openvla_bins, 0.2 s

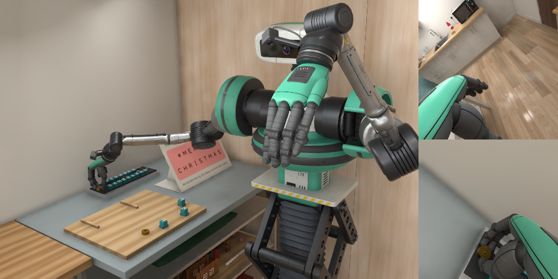R -441 187 1790, 3 96 29, -84 -13 52, 17, tips 13 29 124, 24 61 125, 6 61 125, -10 40 59, -21 40 54. L 130 13 737, 3 95 30, 61 -25 75, 96, tips 15 12 123, 21 -106 124, 4 -106 125, -13 -107 122, -28 -104 102. Base. Camera 728, -3 -96 -29

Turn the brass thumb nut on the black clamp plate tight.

128 128 129 132 193 147 5 128 128 128 128 128 128 128 128 128 128 128 128 128 128 128 128 128 128 128 128 128 255 128 128 128 128 128 128 128 128 128 128 128 128 128 128 128 128 128 128
